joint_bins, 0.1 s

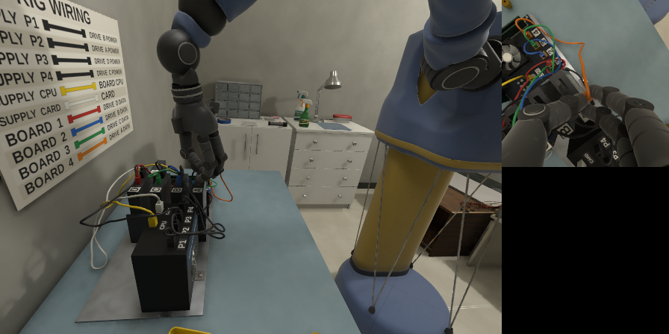R joints 139 40 106 91 36 45 75, 283 -965 986, -11 15 -98, 62 78 5, 0, tips 0 -7 176, 15 12 179, -15 4 176. Torso joints 684. Base. Camera 787 -901 1231, -91 9 -41, 7 100 7

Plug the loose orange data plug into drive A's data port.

128 129 128 126 128 129 128 0 128 128 128 128 128 128 128 128 128 128 128 128 128
